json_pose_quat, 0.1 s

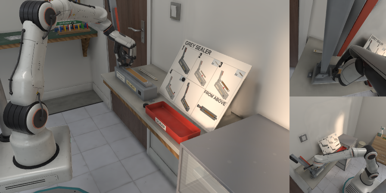R 527 450 107, 0 1 -100, 97 -23 0, 12, tips 21 42 177, 22 88 178, 9 62 105, -14 57 93, -30 55 84. Base. Camera 255 -848 592, 25 85 -47, 96 -28 0
{"arm": {"position": [0.527, 0.450, 0.107], "rotation": [0.006, -0.783, -0.622, -0.004], "gripper": 0.012, "thumb": [0.021, 0.042, 0.177], "index": [0.022, 0.088, 0.178], "middle": [0.009, 0.062, 0.105], "ring": [-0.014, 0.057, 0.093], "little": [-0.030, 0.055, 0.084]}, "base": [0.000, 0.000, 0.000]}

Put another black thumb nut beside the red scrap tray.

{"arm": {"position": [0.527, 0.450, 0.106], "rotation": [0.006, -0.774, -0.634, -0.004], "gripper": 0.000, "thumb": [0.022, 0.049, 0.174], "index": [0.024, 0.079, 0.175], "middle": [0.009, 0.062, 0.099], "ring": [-0.014, 0.057, 0.090], "little": [-0.030, 0.056, 0.081]}}
